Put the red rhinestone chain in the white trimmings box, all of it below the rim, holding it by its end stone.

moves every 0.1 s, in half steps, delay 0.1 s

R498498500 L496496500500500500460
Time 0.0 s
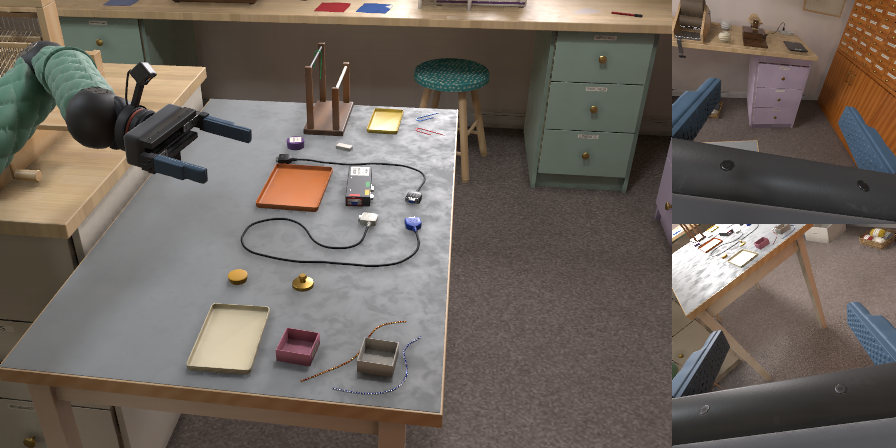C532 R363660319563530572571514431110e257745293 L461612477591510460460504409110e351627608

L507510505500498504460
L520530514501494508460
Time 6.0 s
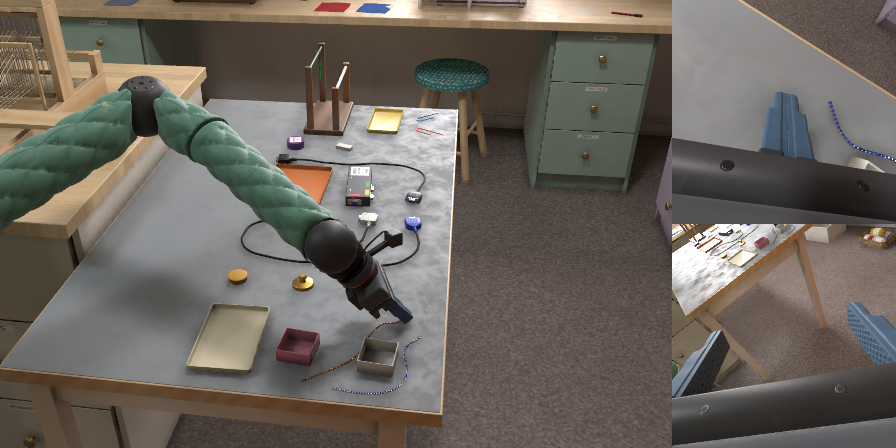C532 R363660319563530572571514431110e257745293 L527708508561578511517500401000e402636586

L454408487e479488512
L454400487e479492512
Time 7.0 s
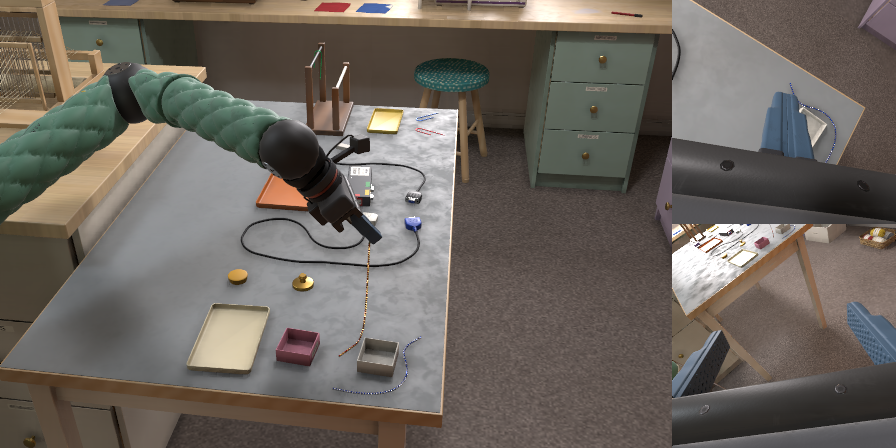C532 R363660319563530572571514431110e257745293 L513659501560580510517500401000e397633589

L496448496
L496472498
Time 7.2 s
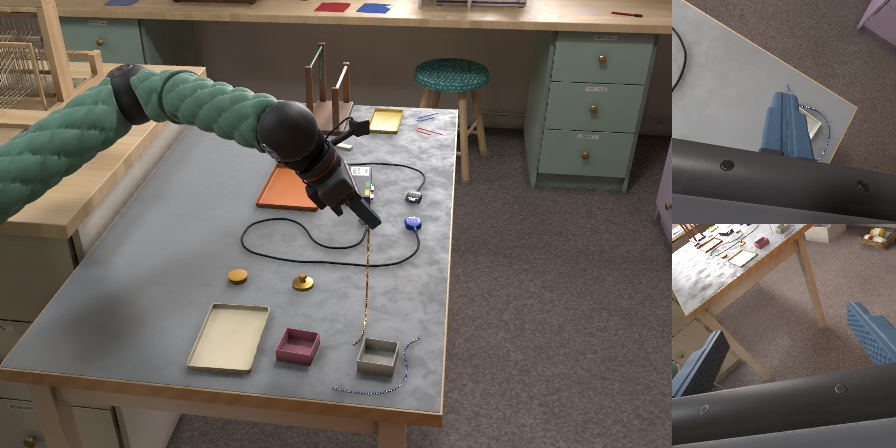C532 R363660319563530572571514431110e257745293 L513654500560580510517500401000e398633588

hold
L498496500
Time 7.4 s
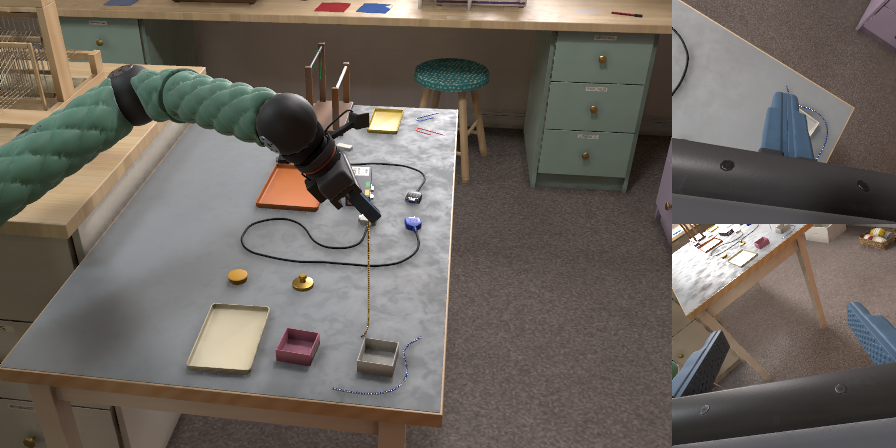C532 R363660319563530572571514431110e257745293 L513653500560580510517500401000e398633588

hold
hold
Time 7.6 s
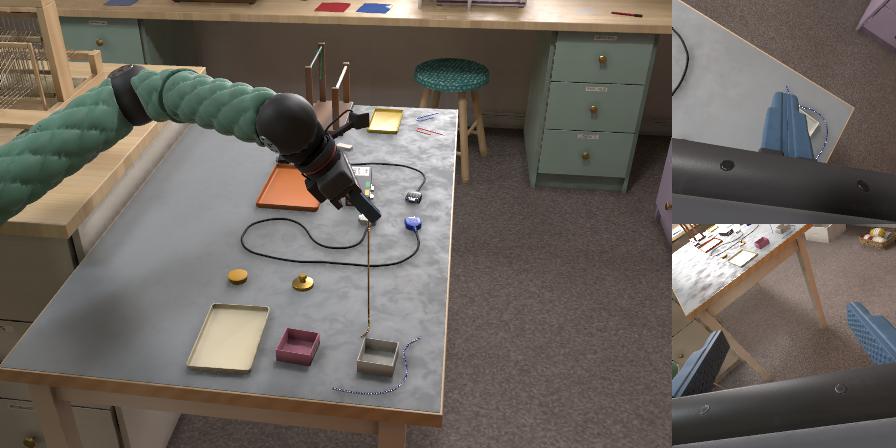C532 R363660319563530572571514431110e257745293 L513653500560580510517500401000e398633588

hold
hold
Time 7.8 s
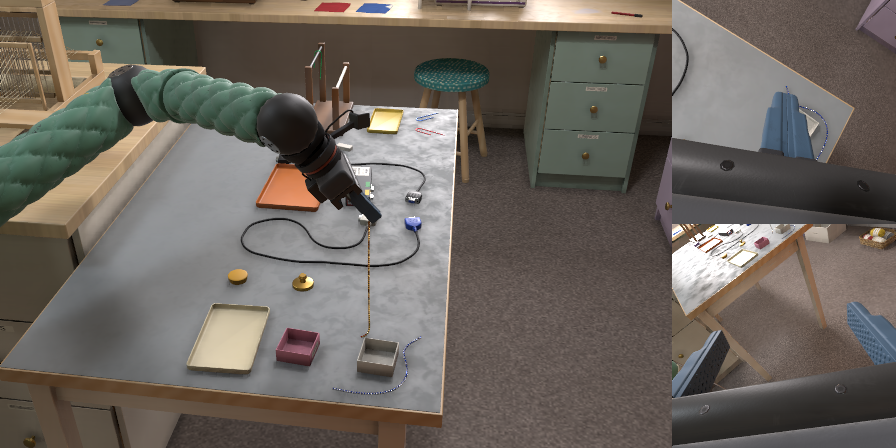C532 R363660319563530572571514431110e257745293 L513653500560580510517500401000e398633588

hold
hold
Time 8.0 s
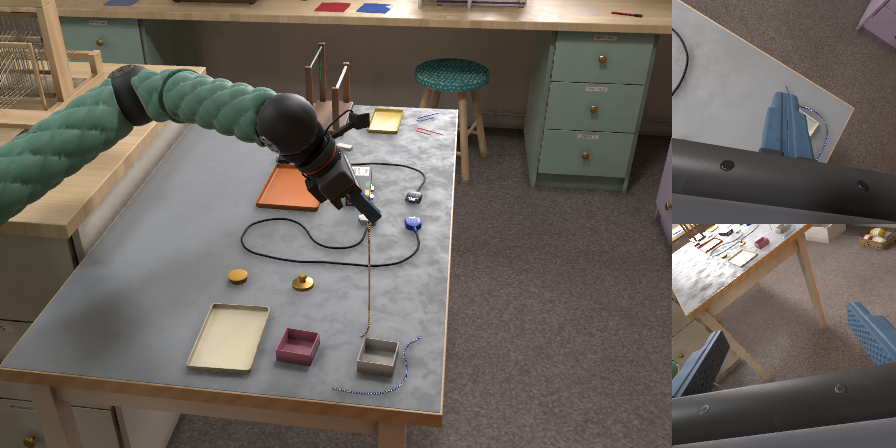C532 R363660319563530572571514431110e257745293 L513653500560580510517500401000e398633588

hold
hold
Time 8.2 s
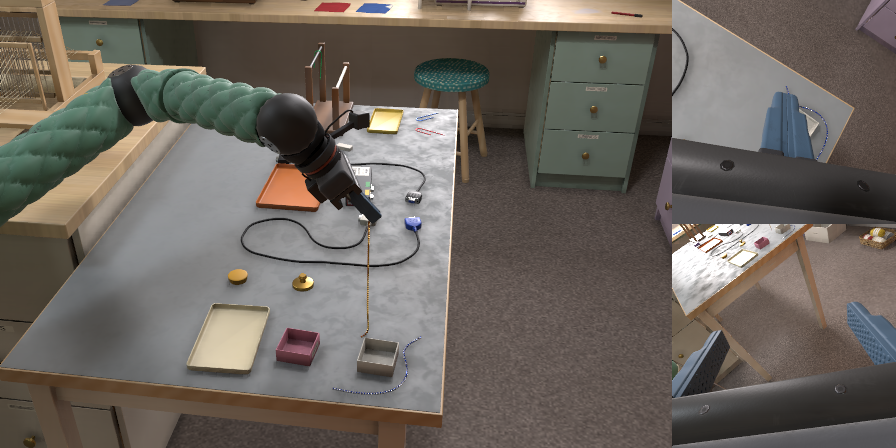C532 R363660319563530572571514431110e257745293 L513653500560580510517500401000e398633588

hold
hold
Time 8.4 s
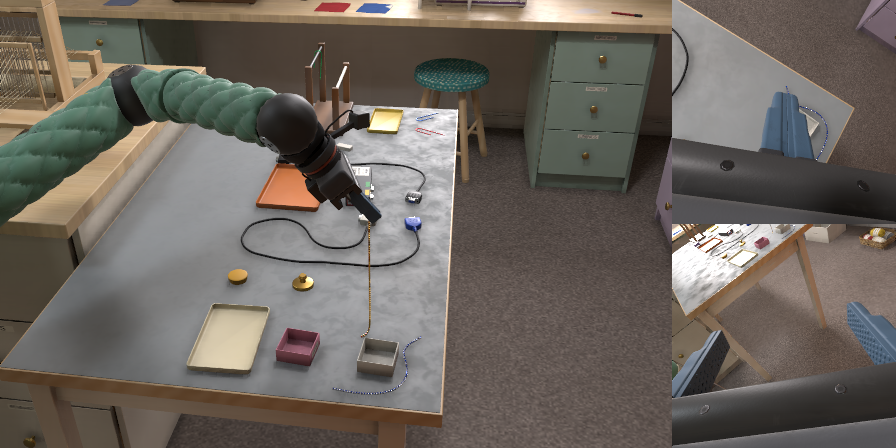C532 R363660319563530572571514431110e257745293 L513653500560580510517500401000e398633588

L499466492
L500438482
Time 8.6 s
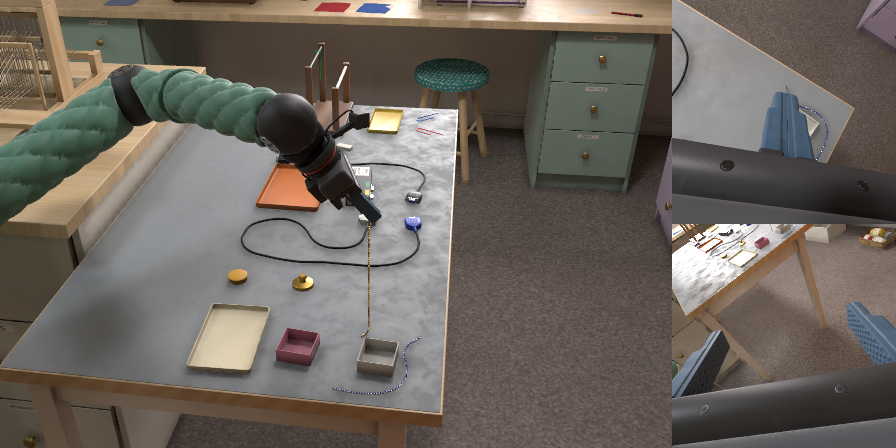C532 R363659319563530572571514431110e257745293 L513651500560580510517500401000e399634587

L503434468
L506452459
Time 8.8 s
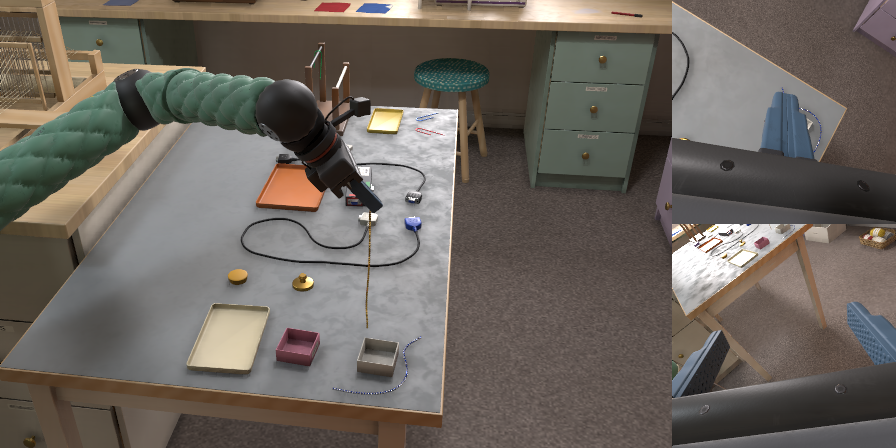C532 R363660319563530572571514431110e257745293 L513644497560580510517500401000e403636585

L507472455
L507486455
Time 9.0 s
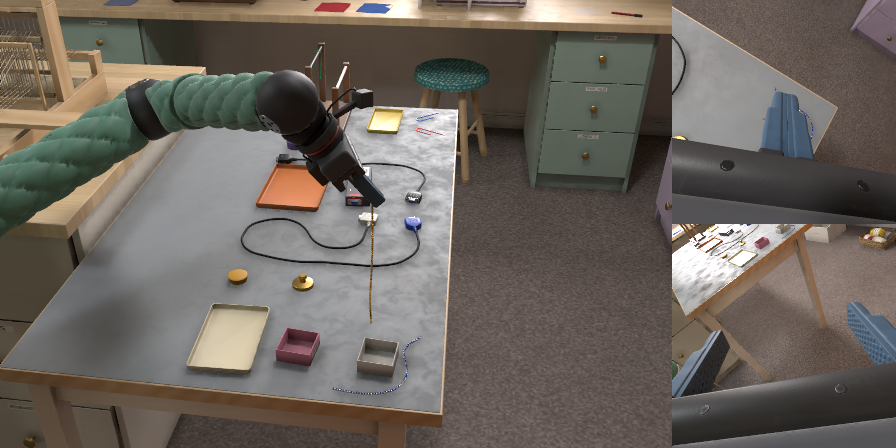C532 R363660319563530572571514431110e257745293 L514641492560580510517500401000e409641581

L506496457
L506498459
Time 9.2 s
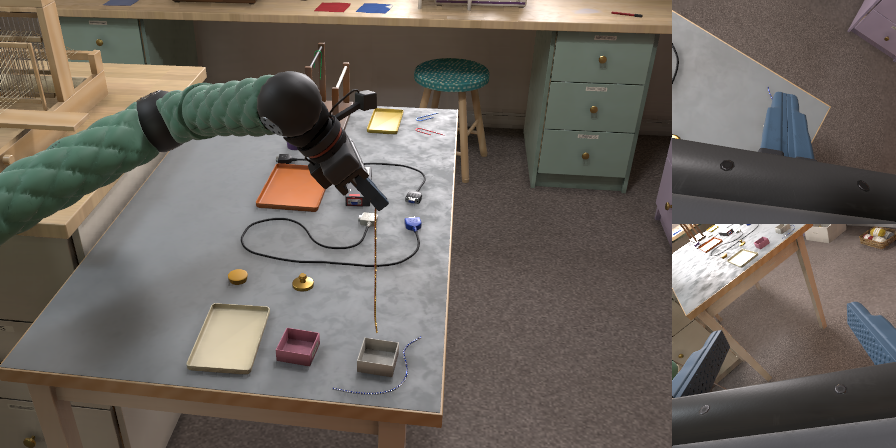C532 R363660319563530572571514431110e257745293 L515641488560580510517500401000e414645577

L504502465
L501510474
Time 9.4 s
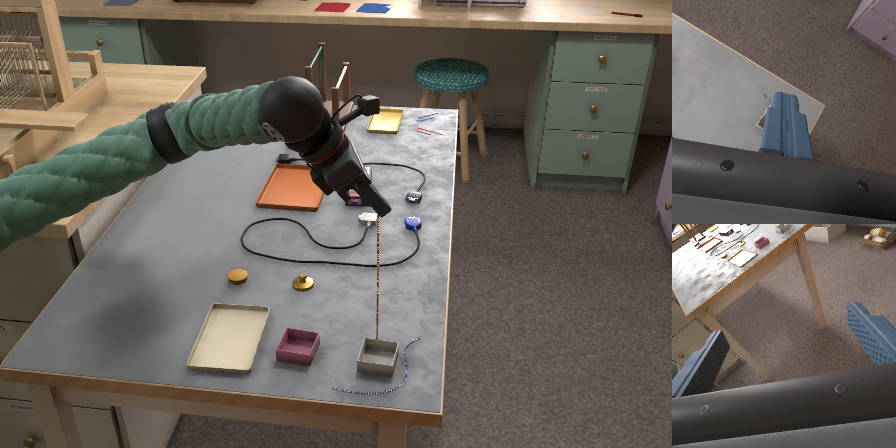C532 R363660319563530572571514431110e257745293 L516642484560580510517500401000e418650573

L497526488
L496544496
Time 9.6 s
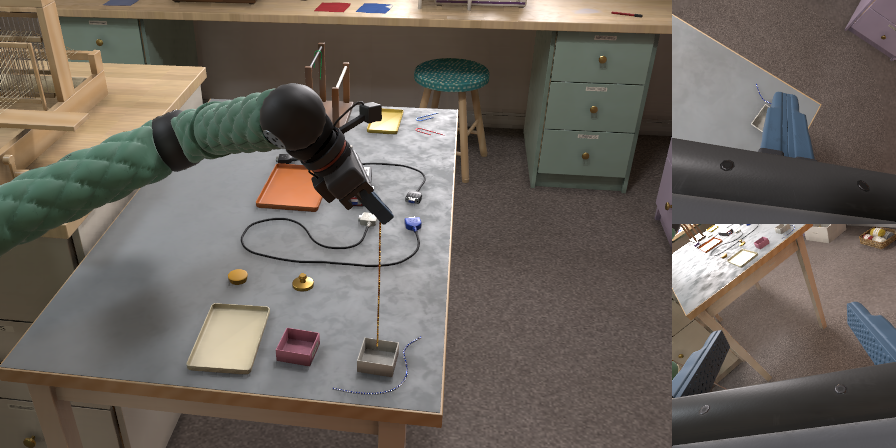C532 R363660319563530572571514431110e257745293 L516644482560580510517500401000e419650573

L496566500
L494582499e480480516
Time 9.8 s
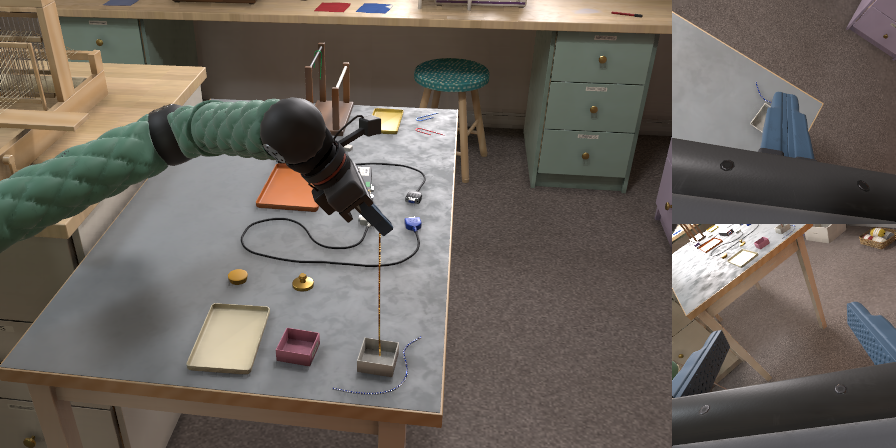C532 R363659319563530572571514431110e256745293 L516651482560579510517500401000e416646576

L494592499e481482514
L494594499e487486509
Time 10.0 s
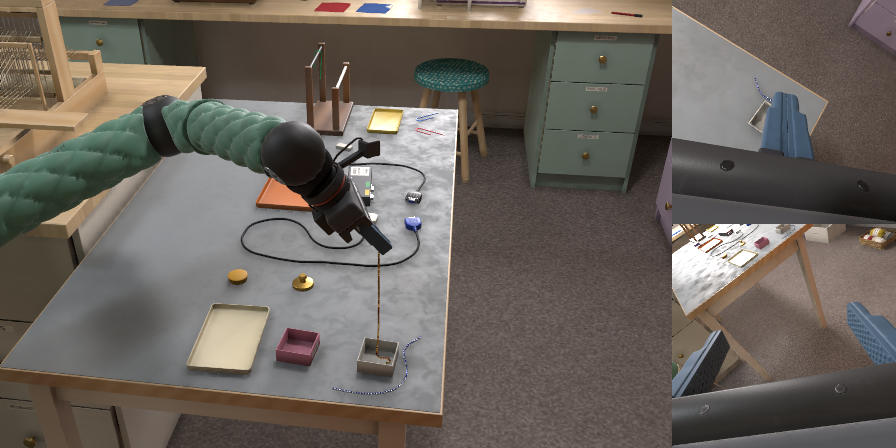C532 R363660319563530572571514431110e257745292 L516661482560579510517500401000e413643578

L496594500e491490507
L494590501e496496502
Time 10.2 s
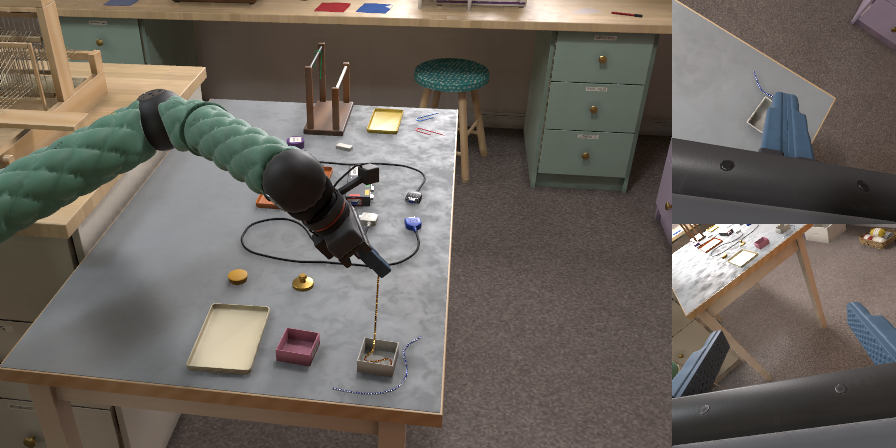C532 R363659319563530572571514431110e257745293 L516671482560579510517500401000e411641579

L494592501e500500500
L494592499e506508497
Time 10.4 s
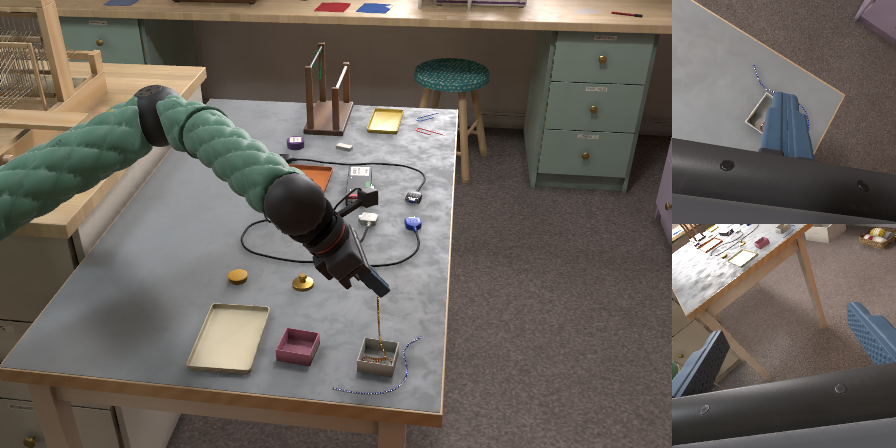C532 R363660319563530572571514431110e257745292 L515681482560579510517500401000e410640580

L496592500
L494588499
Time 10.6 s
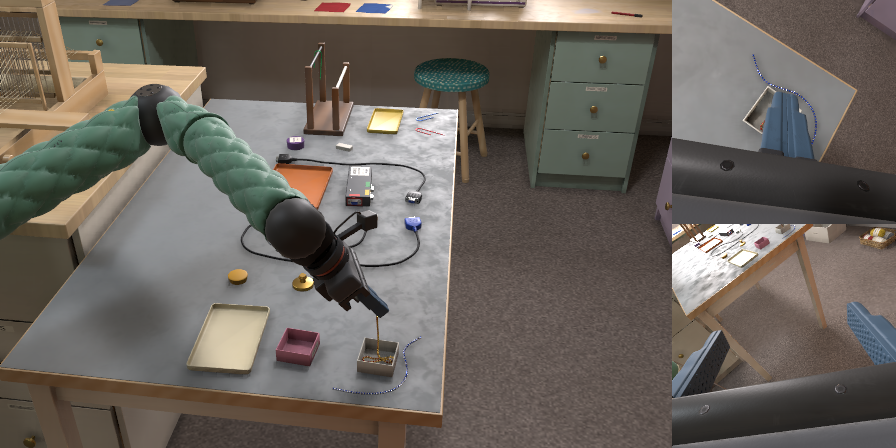C532 R363659319563530572571514431110e257745293 L515691482560579510517500401000e410640580

L494578501
L494564501
